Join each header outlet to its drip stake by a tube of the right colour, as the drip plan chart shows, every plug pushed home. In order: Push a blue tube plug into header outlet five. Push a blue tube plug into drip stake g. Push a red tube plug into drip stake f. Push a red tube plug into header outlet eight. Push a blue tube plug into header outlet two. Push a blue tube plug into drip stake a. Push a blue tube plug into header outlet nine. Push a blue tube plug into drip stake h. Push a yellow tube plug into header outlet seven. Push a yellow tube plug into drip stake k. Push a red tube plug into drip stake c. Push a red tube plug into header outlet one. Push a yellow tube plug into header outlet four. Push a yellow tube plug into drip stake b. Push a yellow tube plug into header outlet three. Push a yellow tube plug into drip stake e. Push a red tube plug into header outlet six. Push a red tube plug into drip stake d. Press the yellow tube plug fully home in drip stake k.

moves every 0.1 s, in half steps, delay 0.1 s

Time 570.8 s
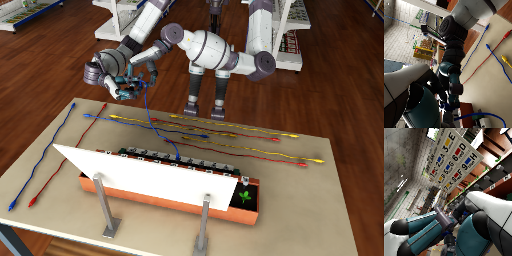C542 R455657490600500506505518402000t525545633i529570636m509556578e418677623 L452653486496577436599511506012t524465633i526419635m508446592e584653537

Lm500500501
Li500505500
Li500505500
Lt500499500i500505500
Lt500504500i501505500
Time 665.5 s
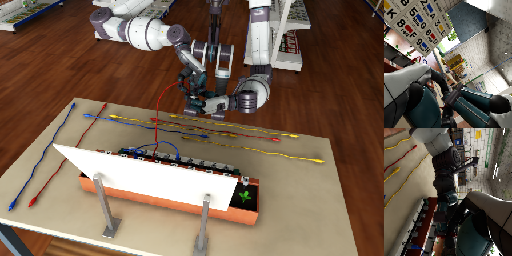C542 R502653477470561427590494458000t523541632i528567635m509555579e398628587 L500657480411500546546499589001t527458633i535428635m509444578e602688580

Lt498510501i493488500m500502509
Lt498507500i494492500m500501509
Lt498502500i496497500m500500507
Li497501500
hold
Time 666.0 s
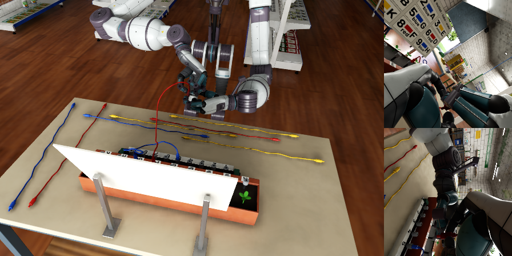C542 R502653477470561427590494458000t523541632i528567635m509555579e398628587 L500656480411500546546499589013t524466633i528418635m509446591e602688580

R499496499 L504500498
R497492497 L508500497
R487492488501504499500 L515502493
R474498478503510497500 L522504488
R457514464504514496500 L529506484
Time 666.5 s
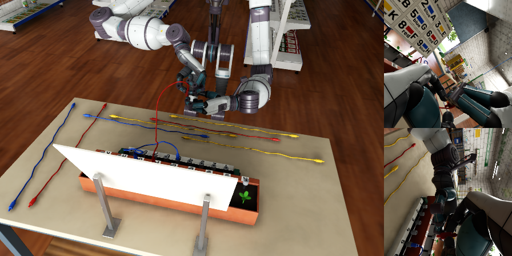C542 R500652475469562428589493456000t523541632i528567635m509555579e398628587 L502657479411500546546500589012t524465633i526419635m509446592e603688580

R441530452504520493500 L532510481499500499500
R432540444505522491500 L528518477496502496500
R429542441505522491500 L525526474493504493500
R428542442504524493500 L523534470491504492500
R428544442504524493500e510512496 L522540466490504490500
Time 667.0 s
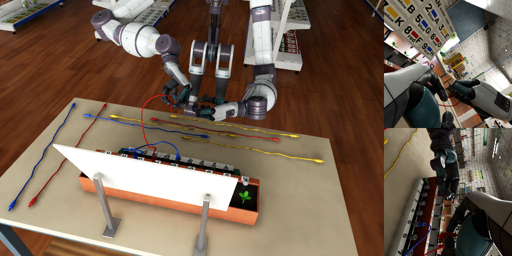C542 R483661462461568438579490439000t523541632i528567635m509555579e399631588 L510662473412505547548501588012t524465633i526419635m509446592e606686576

R428544442504524493500e511508491 L522542466488506489500
R426544441504524493500 L523542464487506488500
R431546442505522491500 L523542464487506488500
R436546445504520493500 L522542466488506489500
R448548453503516494500 L522542466488506489500
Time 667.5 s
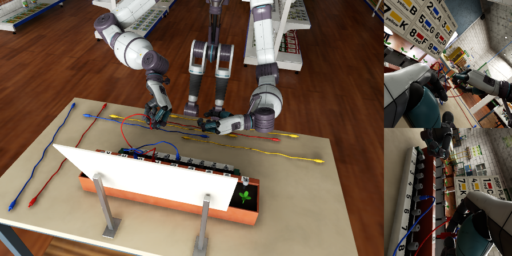C542 R464674447454574451563489423000t523541632i528567635m509555579e403634585 L516674464416518551553506585012t524465633i526419635m509446592e606680567

R462554464501512496500 L522542466487506488500
R478558474 L520540467487506488500
R491556480499502501500 L519536468488504489500
R498546487 L514528477491504492500
R498530493 L511518486494502494500
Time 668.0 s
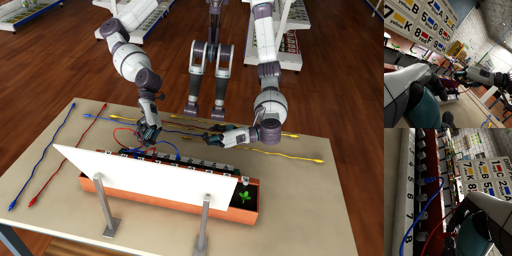C542 R456688439452576456557489419000t523541632i528567635m509555579e409639582 L521685455421531552557509581012t524465633i526419635m509446592e605673558

R500514497 L506508494
L503502497
L500500500499500499500
hold
hold
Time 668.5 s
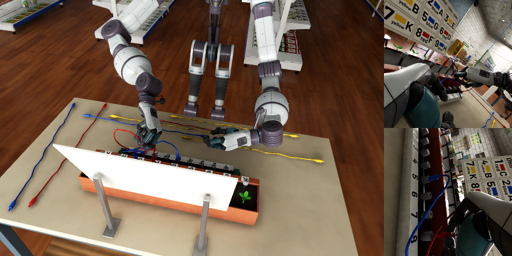C542 R456691438452576455557488419000t523541632i528567635m509555579e411641582 L522687454422534552558510581012t524465633i526419635m509446592e605671555

hold
R500504497503500497500
R500508497507500496500
R500510497507500496500e501486490
R500510497506500494500
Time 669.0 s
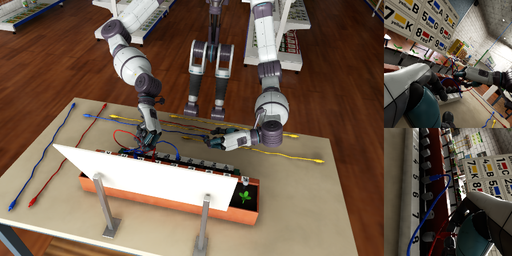C542 R457692438454578458557490419000t523541632i528567635m509555579e411640581 L522687454422534552558510581012t524465633i526419635m509446592e605671555

R499508499
R500508500501500499500
R500508500
R500506500
R500508500
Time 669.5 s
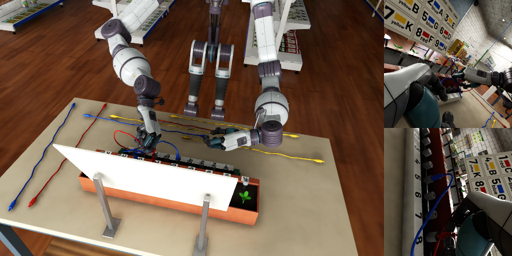C542 R457694438455580459557490418000t523541632i528567635m509555579e412639580 L522687454422534552558510581012t524465633i526419635m509446592e605671556

R500508500
hold
hold
R499504501
R499508501496500502500
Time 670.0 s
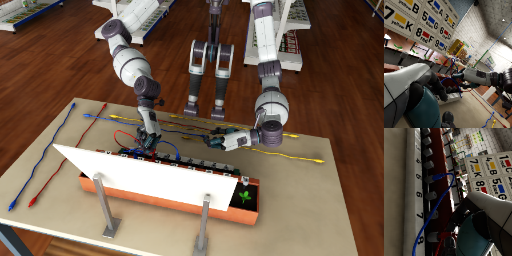C542 R457695438455580459557490418000t523541632i528568635m509555578e412640580 L523687454422534552558510581012t524465633i526419635m509446592e605671555

R499512501492500503500
R499516501
R499516501497500500500
R497520500
R497524500
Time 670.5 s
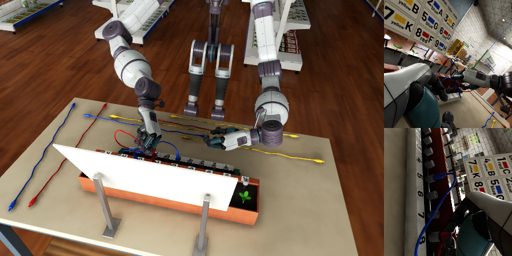C542 R457696438455577456557487419000t523541632i528568635m509555578e412642582 L523687454422534552558510581012t524465633i526419635m509446592e605671555

R497526500
R496524499 L498500496
R497516497
R497510500
R497506500
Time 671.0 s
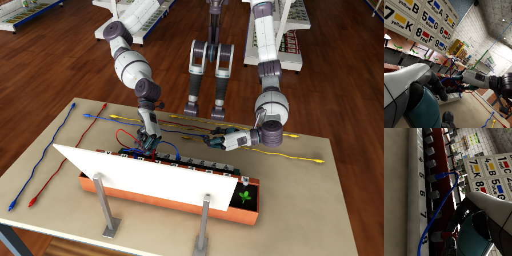C542 R457697438455578456557487419000t522541632i528568635m509555578e413643582 L523687454422534552558510581012t524465633i526419635m509446592e605671555

R499502501
R499498501
R499496501
hold
hold
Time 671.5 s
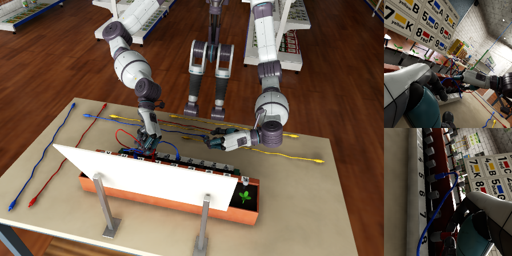C542 R457697438455578456557487419000t523541632i528568635m509555578e412643582 L522687453422534552558510581012t524465633i526419635m509446592e605671555

hold
hold
Rt503515494i503486492 L500500503499502499500
Rt502509496i501493495m500499504 L502496504496502496500
Rt501501499i499505499m500501509 L506490506488502492500
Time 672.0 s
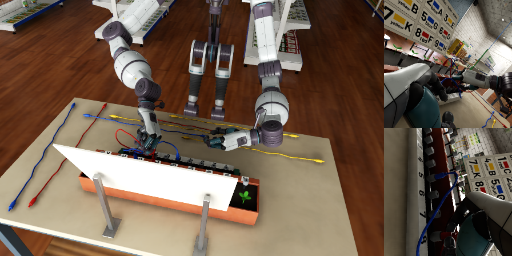C542 R456697438455577456557487419000t523541633i527568635m509555579e412643583 L522686454422535552559510580012t524465633i526419635m509446592e605671555

R501498501t501496500i499511500m500499513 L507488507484504490500
R504494504t501495501i499511500m500499511 L507486510481506491500
R506494506i499509500m500499508 L507486510480506489500
R509490508t500498501i499506501m499501506 L509486508481506488500
R514478511 L507484507481508488500
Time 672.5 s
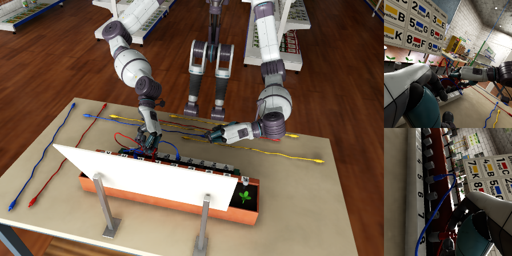C542 R457695439455577456557487419010t524537633i526580635m509554593e412643583 L524683456429550548563517576012t524465633i526419635m509446592e609670556

R517460517m500501501 L507482507480508489500
R522448521500502500500t500501500i500498500m500500498 L507482510480506489500
R519442524500508497500i500497500e489486500 L509484511481506488500
R513444524500516494500m500500498e493492499 L507484510481506488500
R505454521497524492500i500498500e501504501 L506482508480506489500
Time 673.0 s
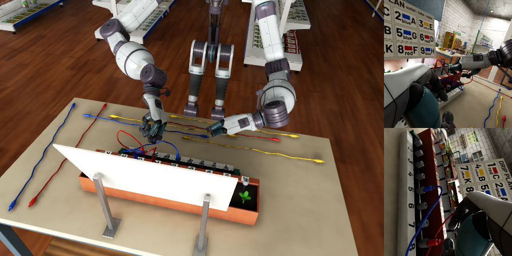C542 R462682444454578457554485417010t524537633i526581636m508554594e409640584 L527679458438566542570522568012t524465633i526419635m509446592e615669556

R499470518497530489500 L507484510480506489500
R496472516497534489500 L507484510480506489500
R493472516497536489500 L507484510481506488500
R495474517495536487500 L507484510481506488500
R491476519494536489500 L507482510480508489500
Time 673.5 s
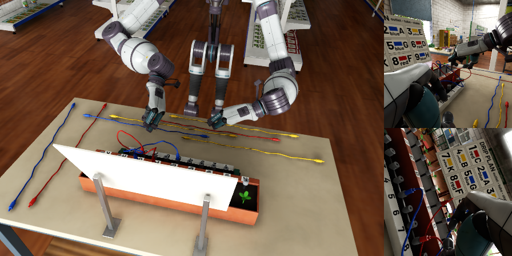C542 R461674449452582468526478406009t524538633i526579636m508555593e411643584 L529675460448580531576526559012t524465633i526419635m509446592e620667557

R482480524496534490500 L506484511480508489500
R470486532497534489500 L507484510481506488500
R450494544495536487500e488512522 L507484510481506488500
R435500554496536490500 L504484510480506489500
R425502558497536489500 L506484511480506489500
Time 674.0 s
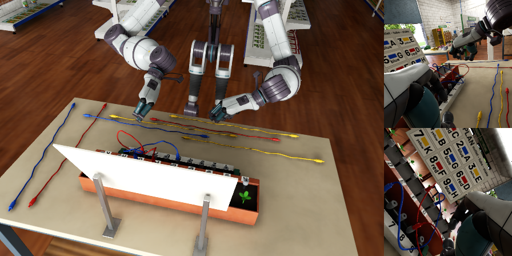C542 R452669459454586479492472404009t524538633i526579636m508555593e412648586 L532671462459589518582528550012t524465633i526419635m509446592e626666557

R422504561497536489500 L507484510481506488500
R422504561497536489500e471508547 L507484510481506488500
R422506561497536489500e471506547 L506486511481506488500
R419506561497536489500e471506547 L506484511480508489500
R421508563497534489500e473508549 L506486511480508489500
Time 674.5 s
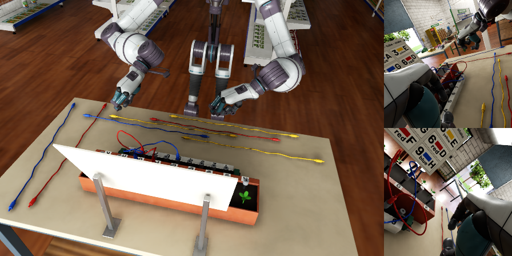C542 R432670475459591489459471414009t524538633i526579636m508555593e405651599 L534667464470595502588527540012t524465633i526419635m509446592e631664558

R421506563497536489500e474506547 L506486511481506488500
R421504563495536487500e476504546 L507484510481506488500
R421506563495536487500e477502547 L509486511480506489500
R421506563497536489500e477502547 L507488513480506489500
R419502561497536489500e478498546 L507484510480506486500
